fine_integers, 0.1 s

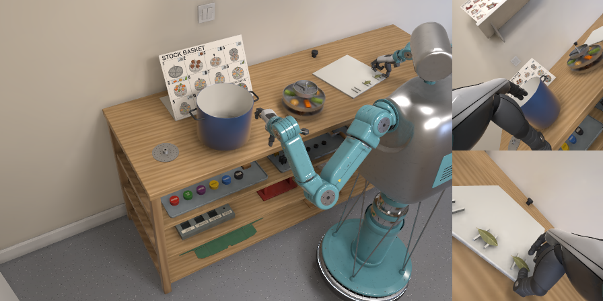R 579 -404 871, 3 1 -100, 99 15 3, 20, tips 17 23 107, 17 71 107, 6 44 74. L 292 520 1092, 34 -6 -94, -92 16 -34, 96, tips 15 12 123, 21 -106 124, 4 -106 125. Base. Camera -630 1244 2128, 61 -37 -70, -49 -87 3
57891,-40419,87069,20388,23656,386,1966,1724,2257,10685,1695,7095,10741,623,4352,7400,29227,52020,109224,-18576,22151,-3929,9600,1515,1196,12310,2121,-10564,12425,409,-10618,12530,0,0,0

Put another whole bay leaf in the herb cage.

58055,-40160,85900,20251,23742,275,1978,1729,2243,10690,1695,7094,10807,624,4353,7412,29242,52024,109211,-18579,22153,-3929,9600,1514,1196,12310,2122,-10564,12425,408,-10618,12530,10,23,0
